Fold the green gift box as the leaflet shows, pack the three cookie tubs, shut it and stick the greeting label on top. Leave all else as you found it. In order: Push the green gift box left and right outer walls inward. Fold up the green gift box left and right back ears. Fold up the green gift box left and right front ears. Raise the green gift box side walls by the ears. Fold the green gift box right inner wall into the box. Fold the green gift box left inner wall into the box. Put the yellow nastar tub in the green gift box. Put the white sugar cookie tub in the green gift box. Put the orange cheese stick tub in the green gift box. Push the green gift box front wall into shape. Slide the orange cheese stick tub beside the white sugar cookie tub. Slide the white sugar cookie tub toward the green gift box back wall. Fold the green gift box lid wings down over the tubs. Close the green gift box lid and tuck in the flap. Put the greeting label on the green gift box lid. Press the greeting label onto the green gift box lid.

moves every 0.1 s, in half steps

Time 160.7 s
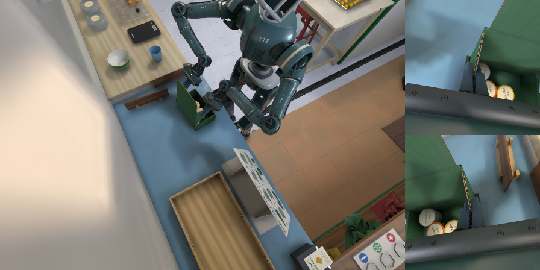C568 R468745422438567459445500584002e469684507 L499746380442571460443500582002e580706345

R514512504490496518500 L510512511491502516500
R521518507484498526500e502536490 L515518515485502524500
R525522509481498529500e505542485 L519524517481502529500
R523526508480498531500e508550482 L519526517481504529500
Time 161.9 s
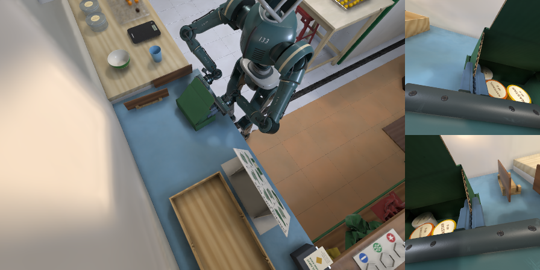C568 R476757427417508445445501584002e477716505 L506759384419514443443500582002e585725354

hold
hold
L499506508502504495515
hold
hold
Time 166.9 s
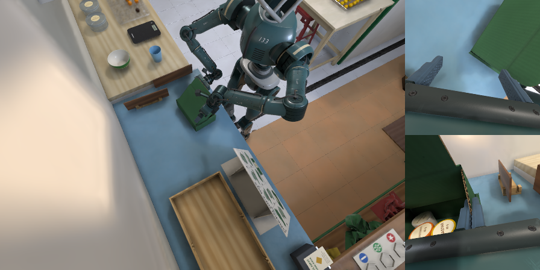C568 R476757427417508445445500583002e478716505 L499729374466594504557517580108e583658342

L484494552497524472500e429486537
L483494554498524471500e427488542
L481498559496524470500
L479504567495526472500
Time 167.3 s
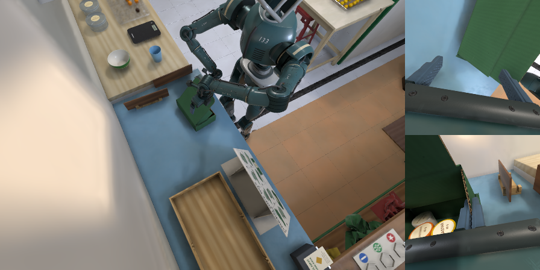C568 R476757427417508445445500583002e478716505 L496728386487599506573505568108e568656351

L474508574495526472500
L475510572496522474500
L483508549496514483500
hold
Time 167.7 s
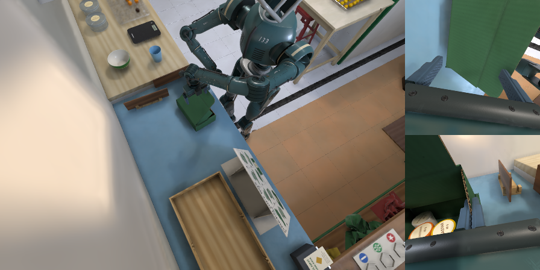C568 R476757427417508445445500583002e478716504 L491730400506600503583493556108e553659363

hold
L499500497
L498502499
L502514501503500499500e500500500
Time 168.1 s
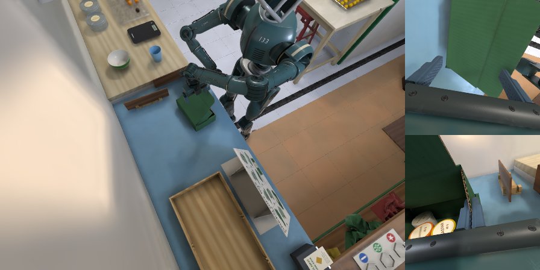C568 R476757427417508445445500583002e478716504 L491730400506600503583493556108e552659363

L509528504503502497500
L514536508505502493500
L519542513506500492500
L516548509506500492500
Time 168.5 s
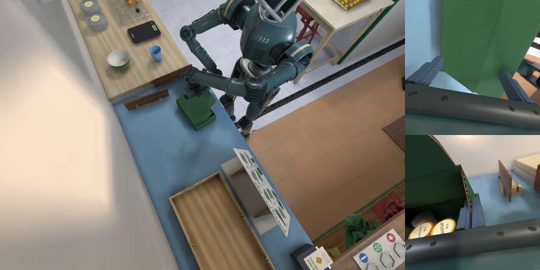C568 R476757427417508445445500583002e478716504 L494736401510599507583488555108e552662363

L510554507507500490500
L501556498504500491500
L492554492503500493495
L483550488503498493500
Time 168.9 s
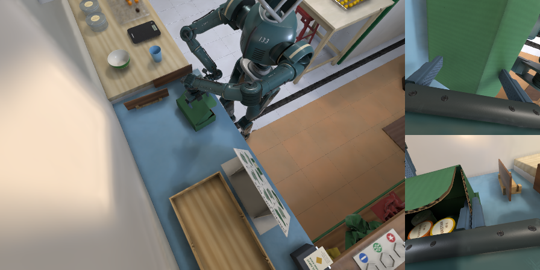C568 R476758427417508445445500583002e478716504 L495746402518598512582478554104e549670364

L481542487505498493486
L487532494504498495500e487522514
L496522498
hold
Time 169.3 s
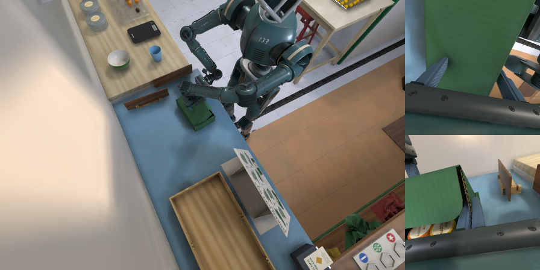C568 R476758427417509445445499584002e478716504 L493751401523596515580473553091e547675366

L500510500
hold
hold
R503504499502498495512
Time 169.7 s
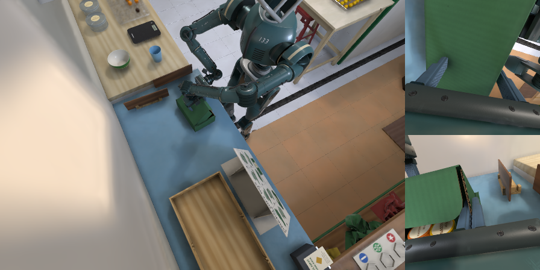C568 R476758427417508445445499584002e478716504 L493752401522596515580474554091e547675366

hold
hold
L500508500
R509500510e504506515 L500508500501500498500
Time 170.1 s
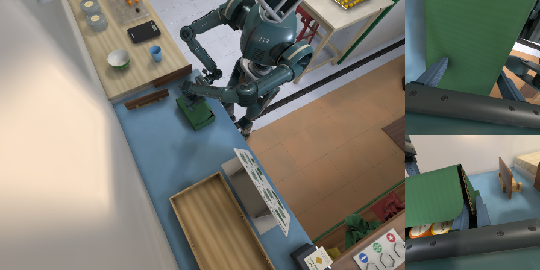C568 R477758427417511445444500583014e478716504 L493752401521597514580474554091e547675366

R528500525e516526533
R549502539e526542546
R559500545e532548551
R542496553e530534566 L498510499499500502492
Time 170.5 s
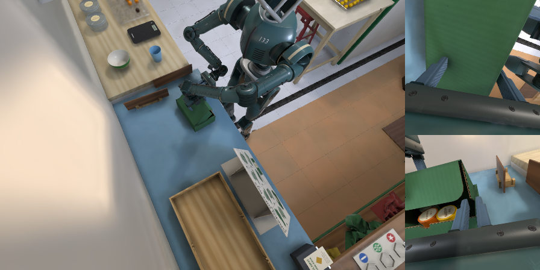C568 R487758435417511445444500583014e482723513 L493752401521597514580474554091e547675366

R509490563e520506583 L498516499495500507500
R482488560 L498520499493500510486
R475488542 L502524501493500512500
R477490527498500499503 L504524502492500514493
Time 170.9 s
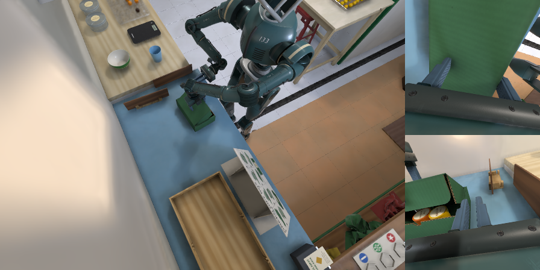C568 R485756446417511445444500583014e484722527 L493754401512599508582486555078e548673365

R477490523 L502526501492500514500
R479492519500500500500 L504530502493500512500
L504530502493500512500
L505530502493500512500
